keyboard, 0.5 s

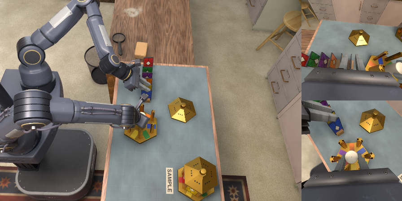R 10 982 519, 26 87 43, 85 1 -52, 37. L 38 969 675, 73 68 -3, -4 0 -100, 22. Base. Camera 1100, 5 85 53, 100 -6 0

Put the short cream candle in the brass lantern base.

R> a1 f8 x4
